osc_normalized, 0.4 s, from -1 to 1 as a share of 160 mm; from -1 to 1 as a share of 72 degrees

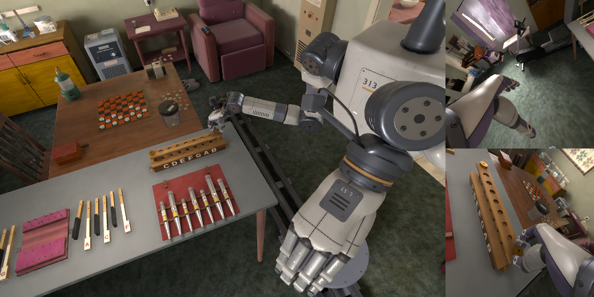R 201 -627 914, 0 0 -100, 33 -94 0, 18, tips 16 32 124, 24 64 125, 5 65 124, -10 43 56, -22 42 51. L 571 89 1417, 0 0 -100, -100 0 0, 96, tips 15 12 123, 21 -106 124, 4 -106 125, -13 -107 122, -28 -104 102. Base. Camera 748 147 1816, -40 -55 -74, -74 67 -10

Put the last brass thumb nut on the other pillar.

[0.006, 0.000, -0.007, 0.002, -0.003, -0.667, 0.93, -0.003, -0.014, 0.007, 0.002, 0.012, 0.010, 0.003, 0.009, 0.005, 0.000, 0.000, 0.000, 0.000, 0.000, 0.000, 0.000, 0.000, 0.000, 0.000, 0.000, 0.000, -1.00, 0.000, 0.000, 0.000, 0.000, 0.000, 0.000, 0.000, 0.000, 0.000, 0.000, 0.000, 0.000, 0.000, 0.000, 0.000, 0.000, 0.000, 0.000]
